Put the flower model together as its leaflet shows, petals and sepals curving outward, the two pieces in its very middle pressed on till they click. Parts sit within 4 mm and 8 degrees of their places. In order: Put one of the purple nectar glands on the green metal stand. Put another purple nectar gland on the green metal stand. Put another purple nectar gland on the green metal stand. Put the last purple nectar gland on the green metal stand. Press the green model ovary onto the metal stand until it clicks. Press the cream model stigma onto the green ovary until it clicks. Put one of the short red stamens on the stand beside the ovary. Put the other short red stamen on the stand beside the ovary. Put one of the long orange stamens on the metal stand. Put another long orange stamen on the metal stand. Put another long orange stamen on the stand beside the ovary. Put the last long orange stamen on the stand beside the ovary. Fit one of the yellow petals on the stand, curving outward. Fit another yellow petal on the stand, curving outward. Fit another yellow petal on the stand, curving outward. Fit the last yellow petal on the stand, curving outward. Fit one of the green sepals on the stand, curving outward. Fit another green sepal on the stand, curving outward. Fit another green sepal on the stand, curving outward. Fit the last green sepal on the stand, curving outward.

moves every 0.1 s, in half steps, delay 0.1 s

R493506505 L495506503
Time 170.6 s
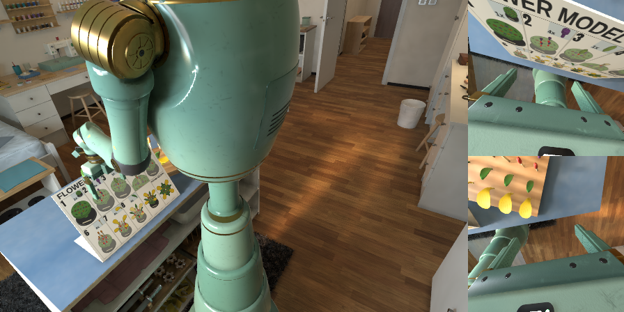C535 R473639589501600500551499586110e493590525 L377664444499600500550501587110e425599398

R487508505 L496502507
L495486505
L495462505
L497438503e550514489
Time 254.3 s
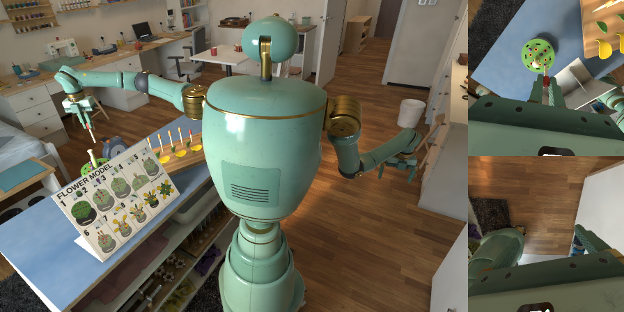C535 R671714497500600500595499469110e602671473 L333639515501600500600499503013e400601537

L430588449
L455614473
L478622491498498500500
L490604500
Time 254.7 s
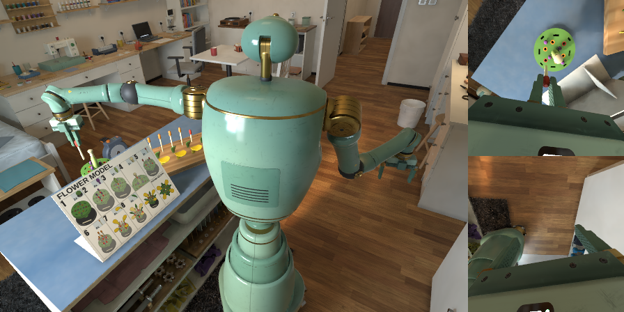C535 R671714497500600500595499469110e602671473 L322656505500600501600500503013e389605522

L493576503
L493548503
L493530503498500500500
L491518502
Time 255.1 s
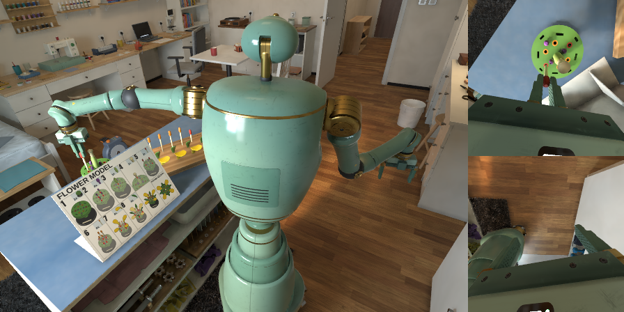C535 R671714497500600500595499469110e602671473 L322668505500600500600500503013e389610521

hold
hold
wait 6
L490514500
L490518500
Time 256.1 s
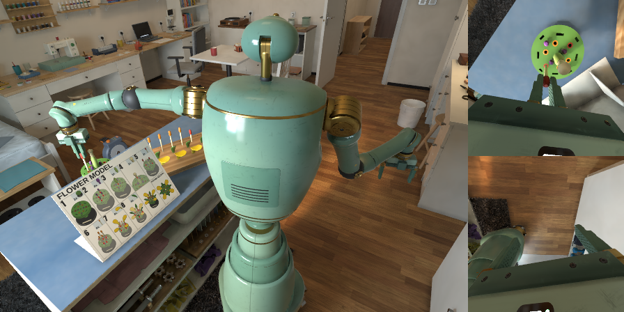C535 R671714497501600500595499469110e602671473 L322669506500600500600500503013e389611521

L492522500498500500500
L491522502
L491522502
L489522502
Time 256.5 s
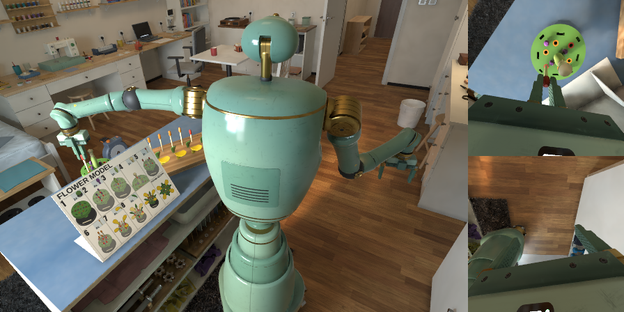C535 R671714497501600500595499469110e602671473 L322671505499600499600501503013e389612521

L490524500
L490524500
L491522502
L491520502
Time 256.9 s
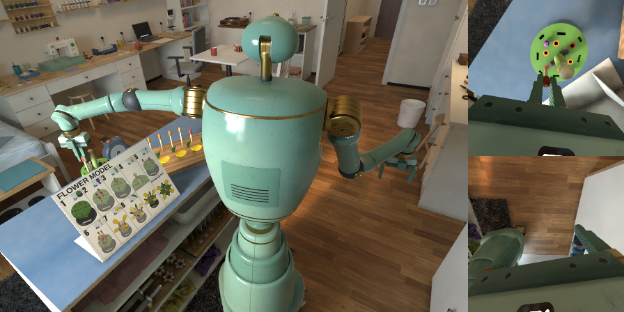C535 R671714497501600500595499469110e602671473 L322674505499600499600501503013e389613521

hold
hold
hold
L489512502500500498510
hold
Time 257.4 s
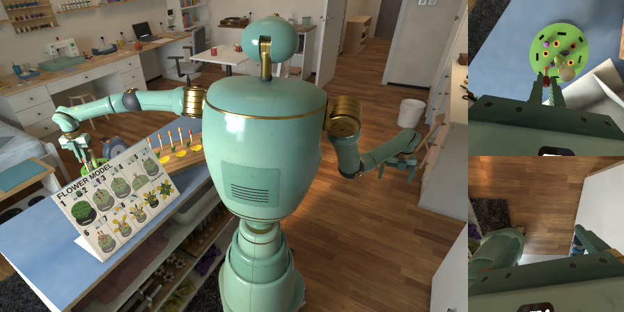C535 R671714497501600500595499469110e602671473 L322675505499600499600501503013e389613521

hold
hold
L490504500
L492488500
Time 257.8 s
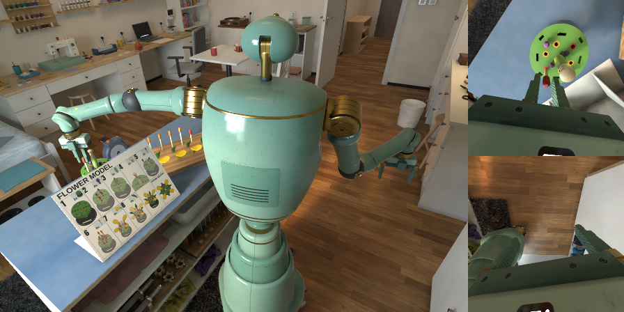C535 R671714497501600500595499469110e602671473 L322675506499600500600501503023e389613521

L495464505
L503438515
L523434532
L554458560
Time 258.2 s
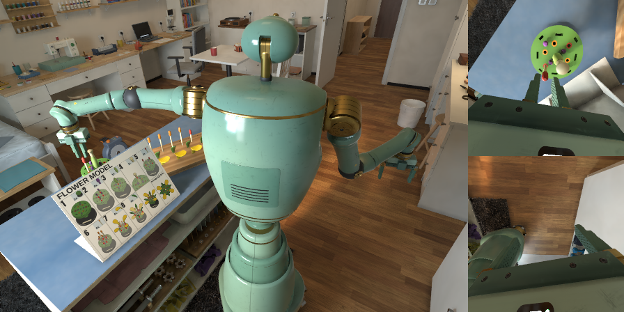C535 R671714497501600500595499469110e602671473 L323667506499600499600501503023e390610523

L575490583
L586512592
L588522590
L588526590
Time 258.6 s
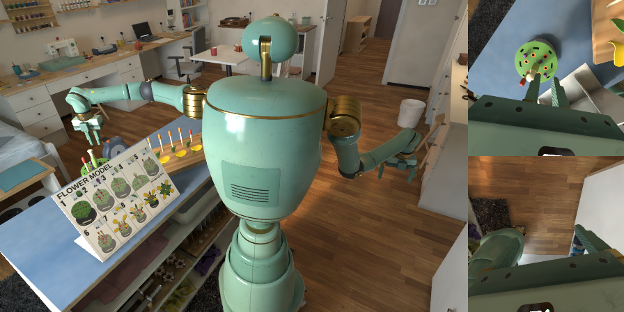C535 R671714497501600499595499469110e602672473 L338661520499600500600501503023e405611541

L590528590
L591530593
L591528593498498498500
L590528592
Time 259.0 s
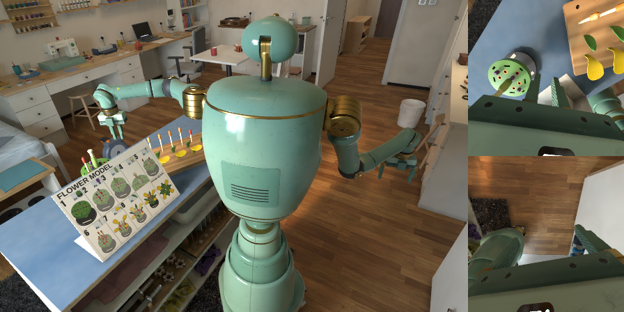C535 R671714497501600499595499469110e602672473 L357666538499600500600501503023e425614555

L588528590
L590528590
L588528590
L590528590
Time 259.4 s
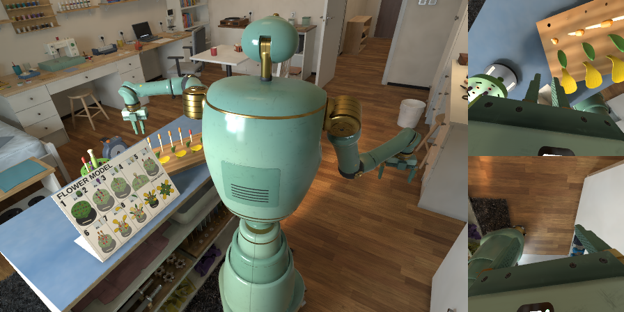C535 R671714497501600499595499469110e602671473 L376670556499600499600501504023e445615561

L588528592
L588528592
L588528590
L590526592500500498500
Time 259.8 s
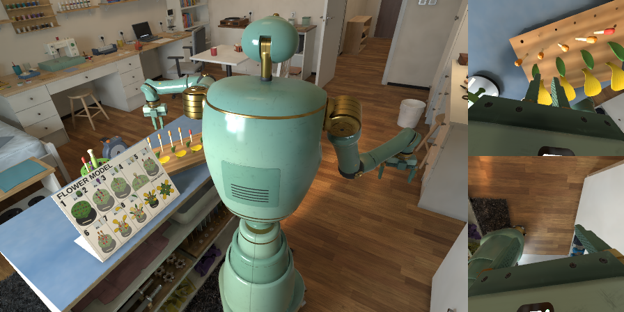C535 R671714497501600499595499469110e602671473 L395675574499600499600501504023e461616562

L588526592
L590528592
L583536587
L571550576
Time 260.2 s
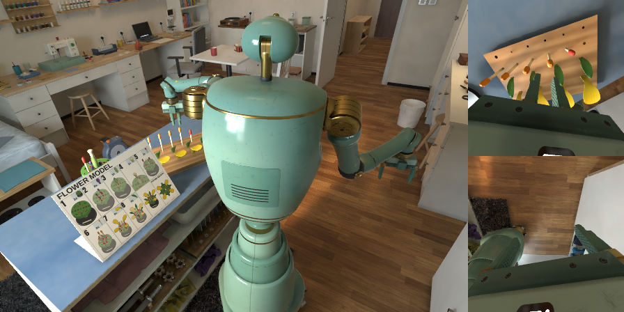C535 R671714497501600500595499469110e602671473 L412679590500600499600500504023e472616561

L549560554
L524560530
L505548515
L496532507
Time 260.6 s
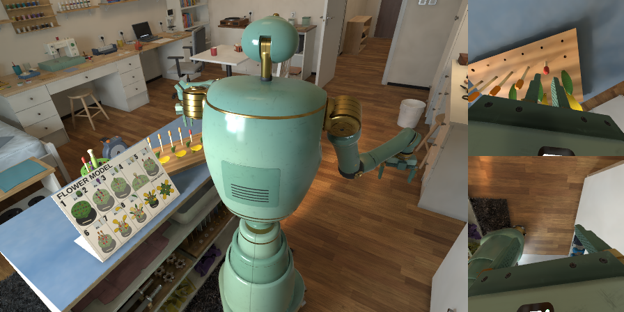C535 R671714497501600500595499469110e602672473 L426689603500600499600500504023e474621560

L496522507
hold
hold
hold
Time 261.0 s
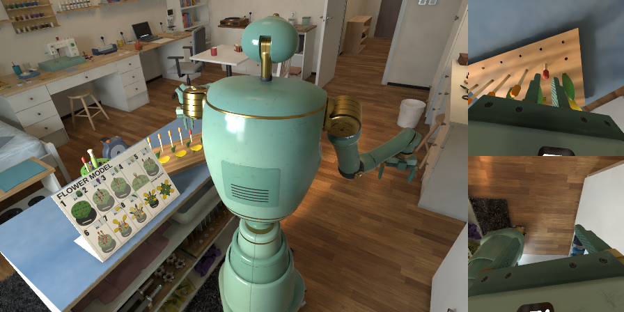C535 R671714497501600500595499469110e602671473 L426693603500600500600500504023e473623559

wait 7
L496520507
L496534507500498500500
L496542507
L498538508
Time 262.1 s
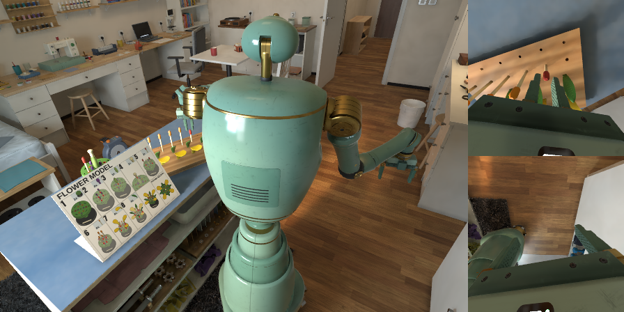C535 R671714497501600500595499469110e602671473 L425695603500600500600500504023e472625559

L498528510
L498518508500500500477
hold
hold
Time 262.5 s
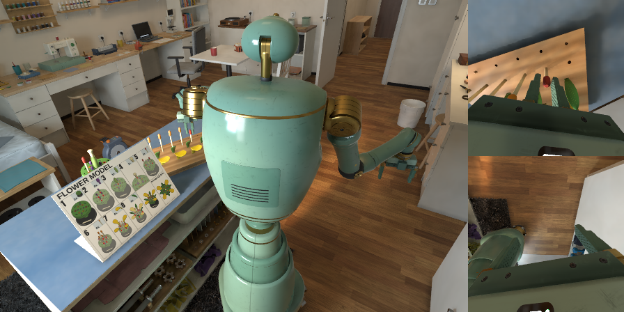C535 R671714497501600500595499469110e602671473 L425700603500600500600500505013e471628558

L498508508
L498506508
L498490508
L498468508
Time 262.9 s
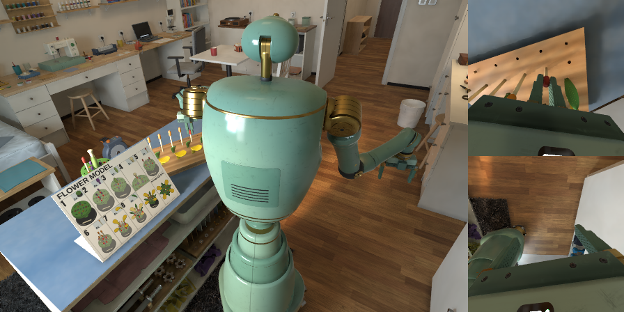C535 R671714497501600500595499469110e602671473 L425700603500600500600500505013e471628558

L498432508
L496404507
L495382505
L486380499
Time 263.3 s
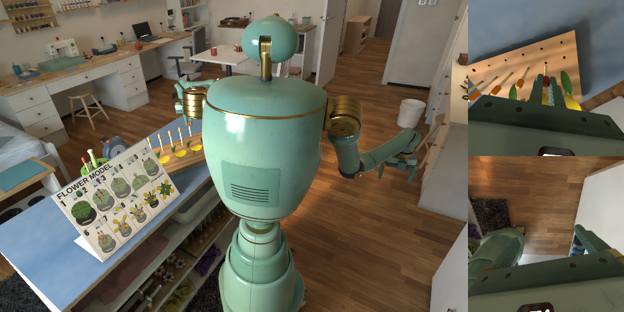C535 R671714497501600500595499469110e602671473 L425684603500600501600500505013e474620560

L462390477
L437414455
L413442433
L401470424
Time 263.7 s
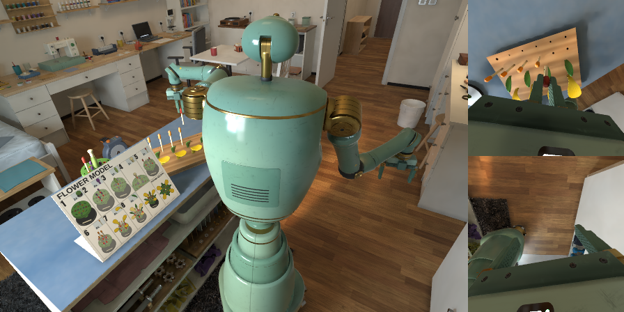C535 R671714497500600500595499469110e602671473 L417662596500600501600500505013e475606561

L398492419
L394502418498502502500
L394508416
L394508416
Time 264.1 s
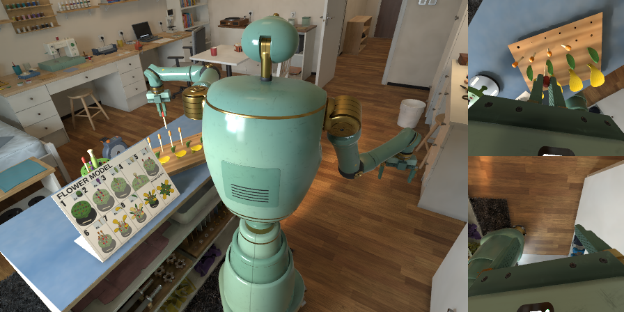C535 R671714497500600500595499469110e602671473 L396659578500600500600500504013e464605563

L396508417
L396508419
L394508418
L394508416
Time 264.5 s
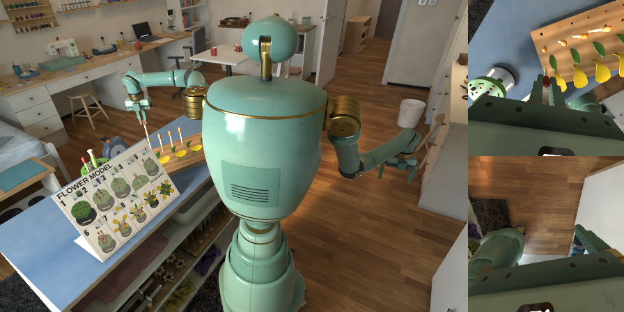C535 R671714497500600500595499469110e602671473 L376660560500600500600500504013e446608562

L396510417
L394510416
L394508416
L392510416
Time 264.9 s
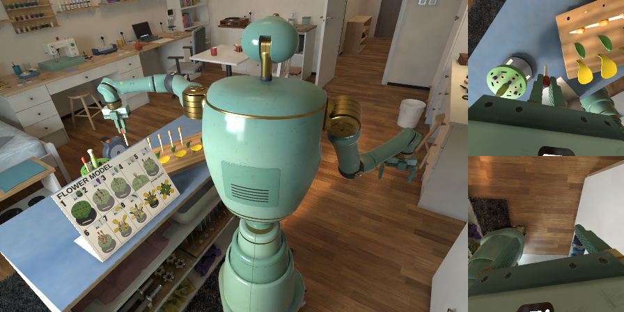C535 R671714497500600500595499469110e602671473 L355661542500600500600500504013e425610556

L396514419500500500500
L406522425
L432534449
L459544474
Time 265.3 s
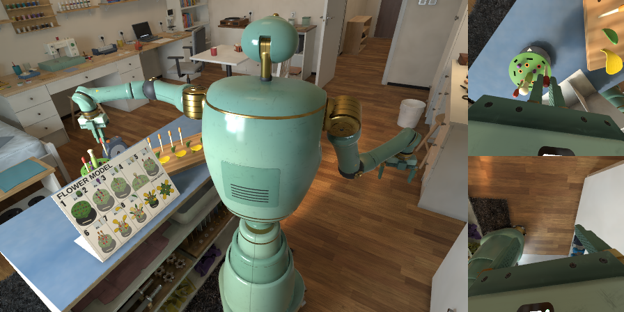C535 R671714497500600500595499469110e602671473 L336664525501600500600499503013e405610542

L481538494
L491524502
L493514505498500500500
hold
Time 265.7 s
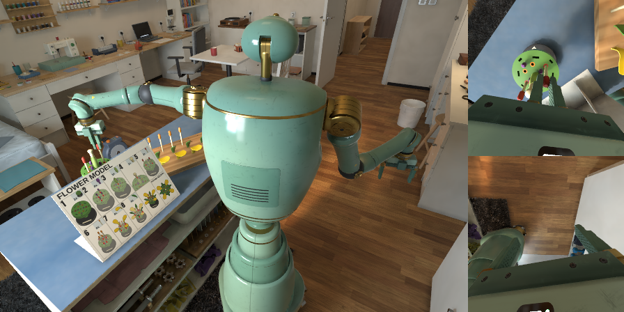C535 R671714497500600500595499469110e602671473 L333669523500600500600500503013e401613537

hold
hold
L493506503
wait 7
L492506500
L492508500
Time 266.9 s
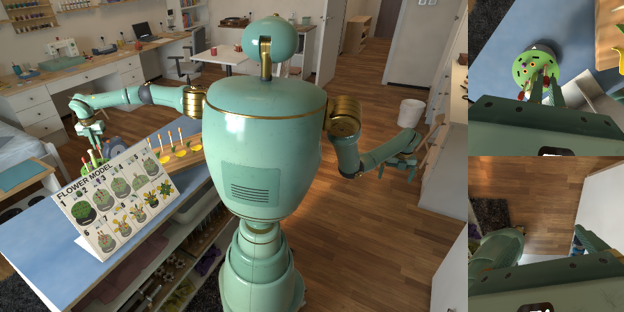C535 R671714497501600500595499469110e602671473 L333669523500600500600500503013e401613537

L492510500
L493514503
L493518503
L493520503
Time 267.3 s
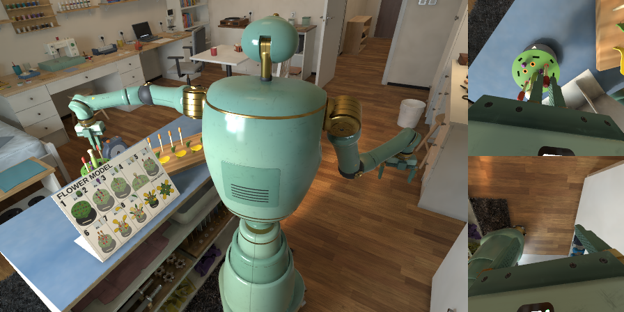C535 R671714497501600500595499469110e602671473 L333670522500600500600500503013e401614537

L493518503
L493518503
L493520503
L493520503
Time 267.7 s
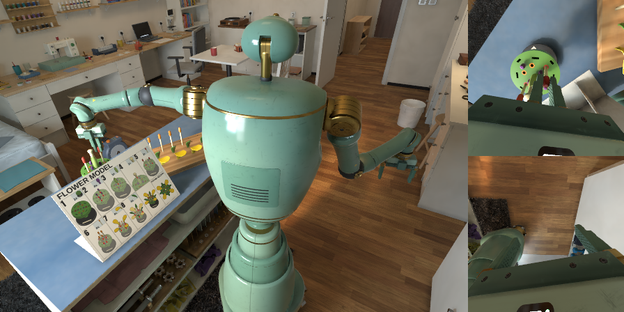C535 R671714497501600500595499469110e602671473 L333673522500600500600500503013e401615537

L491518502
L491516502
hold
hold
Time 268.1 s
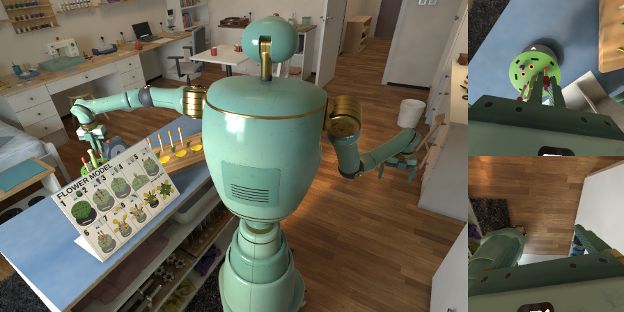C535 R671714497501600500595499469110e602671473 L333675522500600500600500503013e401616536

hold
L493506503500500500510
hold
hold
hold
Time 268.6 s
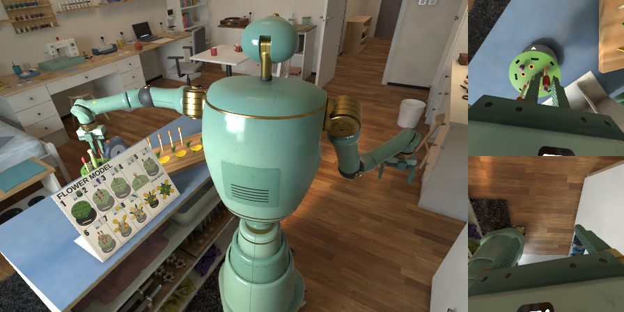C535 R671714497501600500595499469110e602671473 L333675522500600500600500503023e401616536

L493500503
L493486503
L498464508
L507438516498496500500
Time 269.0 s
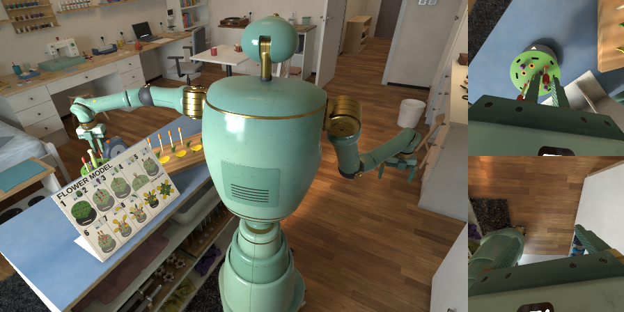C535 R671714497501600500595499469110e602671473 L333672522500600500600500503023e401615537

L527438535498492500500
L556466560500488498500
L576498579500484498500
L587518588498482500500
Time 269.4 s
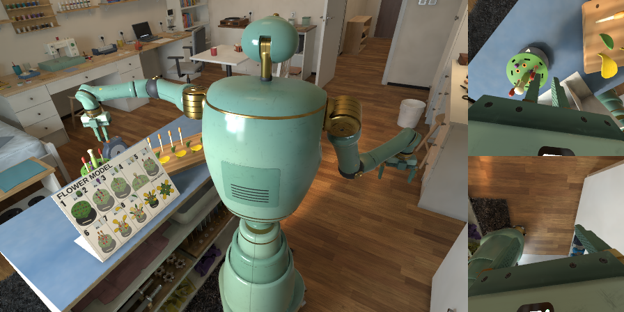C535 R671714497501600500595499469110e602671473 L342662531500600500600500510023e408610544

L588528588498482500500
L590532589498482498500
L588530588498482498500
L588530588498482498500
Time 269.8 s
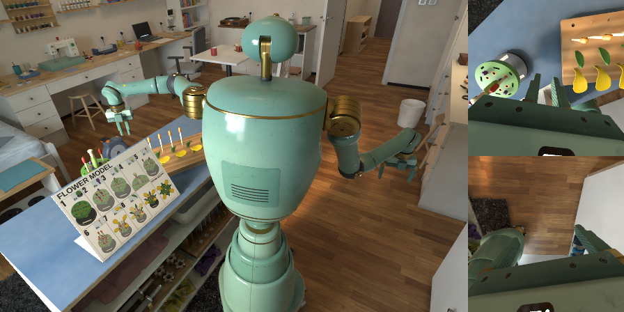C535 R671714497501600500595499469110e602672473 L361666548499600500597501523023e427611556

L588530588498482498500
L588530588498484498500
L588528588500484500500
L588530590500482500500
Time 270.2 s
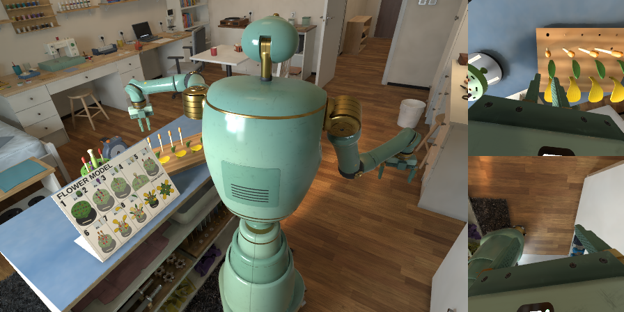C535 R671714497501600499595499469110e602671473 L378671563500600499594500533023e446612562

L590530590500482498500
L588530590498482498500
L587530588498484498500
L583530585500484500500
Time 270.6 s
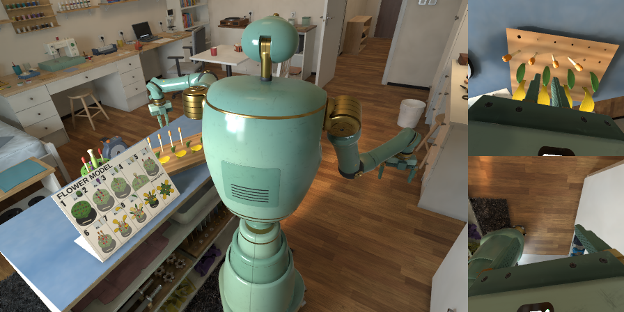C535 R671714497501600499595499469110e602671473 L400676583500600499589500546023e461612563

L570532571500486500500
L543536547
L518536527500496498500
L503528513
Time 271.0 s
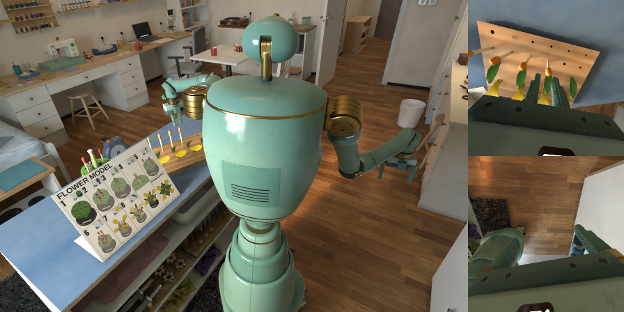C535 R671714497500600500595499469110e602671473 L412681594500600499585501553023e468614562

L498518508
hold
hold
hold
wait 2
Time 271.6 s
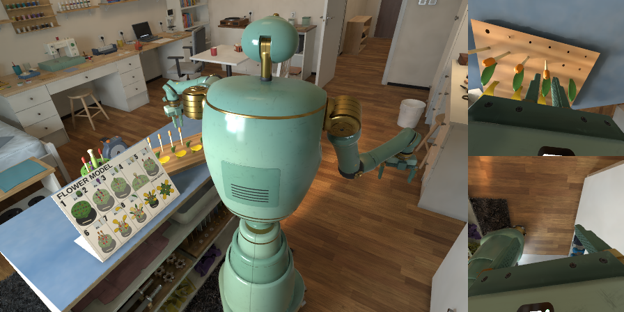C535 R671714497501600500595499469110e602671473 L413684595500600500584500554023e468615562

L496506507
hold
L498506508
L498506508
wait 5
L496520507
L496532507
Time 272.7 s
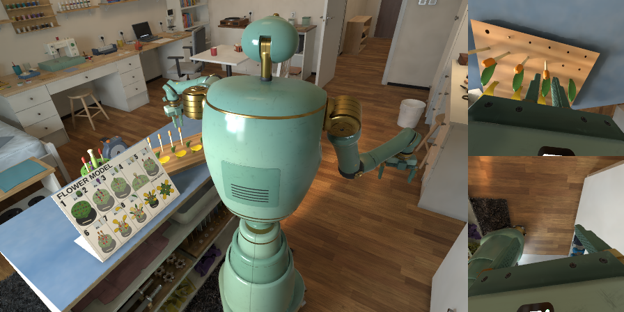C535 R671714497501600500595499469110e602671473 L413684595500600500584500554023e468615562

L496538507
L498534508
L499526506
L498516508500500500477
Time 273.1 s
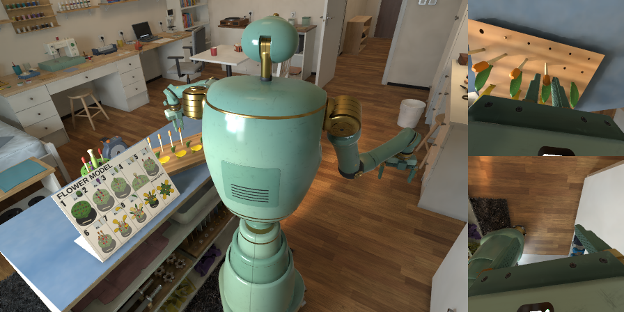C535 R671714497501600500595499469110e602671473 L413690595500600499584500554023e467619561

hold
L498508508
hold
L498506508
L496492507
L496470507
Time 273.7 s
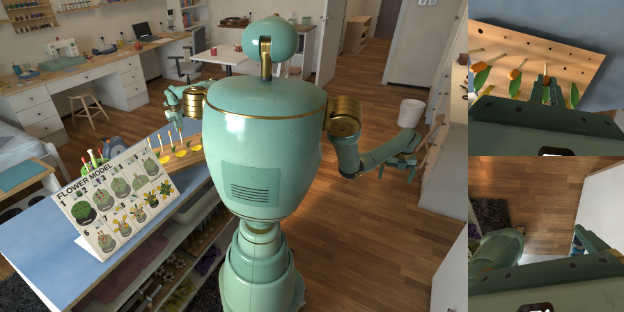C535 R671714497501600500595499469110e602671473 L413691595500600499584500554013e467620561

L496434507
L499402506
L495382505e551402500
L488380497
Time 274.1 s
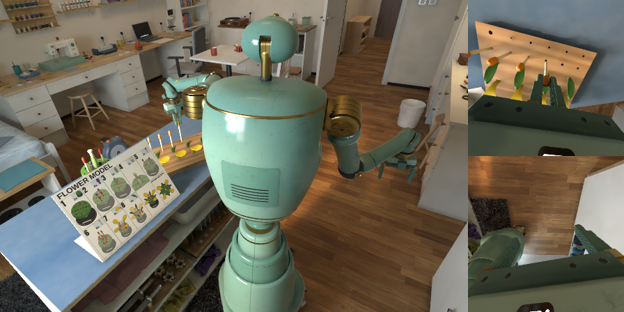C535 R671714497501600500595499469110e602672473 L413678595500600500584500554013e469611562

L467392474
L446410451
L424442427
L413468416
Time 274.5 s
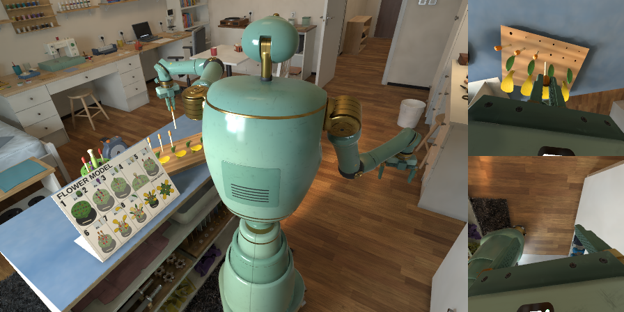C535 R671714497501600500595499469110e602672473 L407655589500600500584500554013e468596563

L408490409
L408500409
L408506409498502502500
L407508407
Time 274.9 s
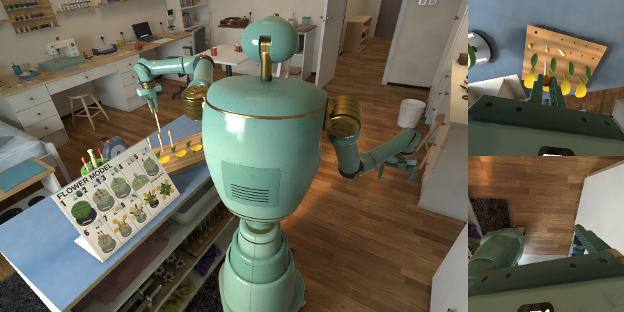C535 R671714497500600500595499469110e602672473 L390650570501600500584499554013e456594563

L405508406
L405508406
L407508407
L406508409
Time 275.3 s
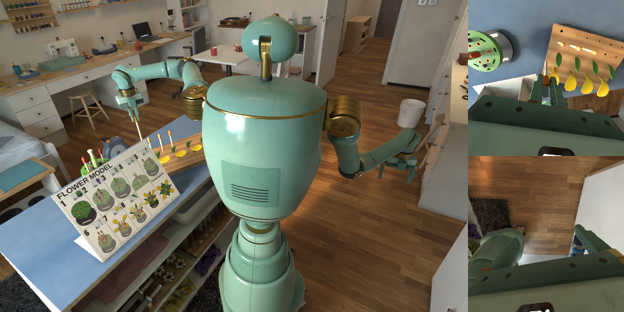C535 R671714497500600500595499469110e602672473 L371651550501600500585499553013e438596561

L405508406
L405508406
L405508404
L405508404
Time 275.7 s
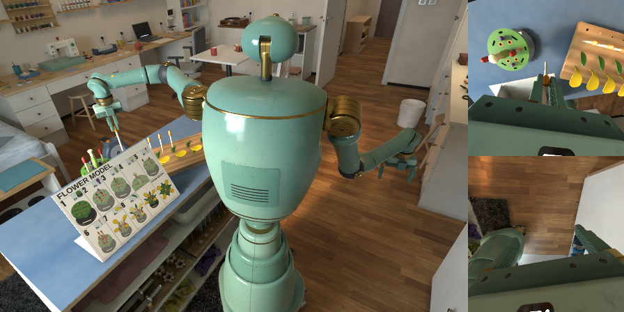C535 R671714497500600500595499469110e602671473 L353652530501600500585499553013e418598552

L408514411
L416522419
L441536445
L467544474
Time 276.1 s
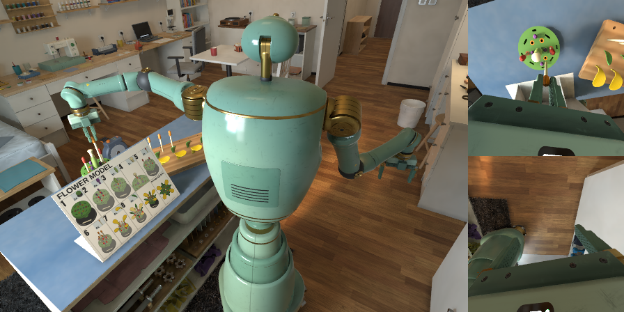C535 R671714497500600500595499469110e602671473 L335654511501600499585499553013e400600537

L485536494
L491524502
L493514503
hold
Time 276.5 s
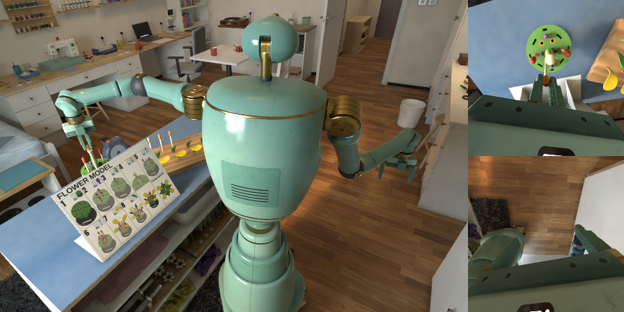C535 R671714497500600500595499469110e602671473 L332660507500600499585500553013e396602533

hold
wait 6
L494506501
hold
hold
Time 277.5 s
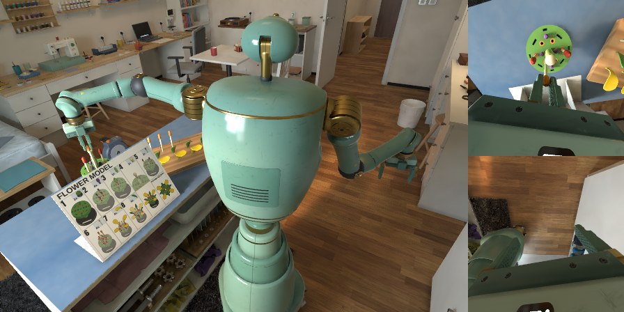C535 R671714497501600500595499469110e602672473 L332660507500600500585500553013e396602533

hold
L494506501
hold
L494508499500500500500
L494514501
L495518503
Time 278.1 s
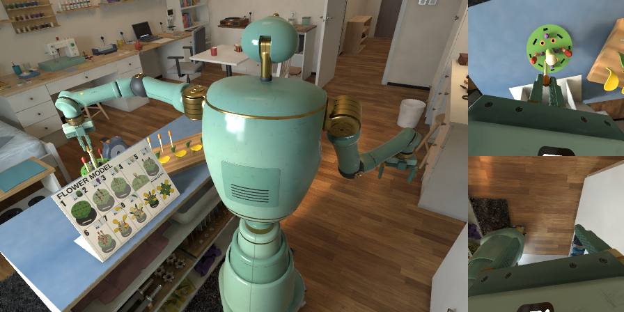C535 R671714497501600500595499469110e602672473 L331660506500600500585500553013e396603533

L495518503
L496518501
L494518501
L494518501
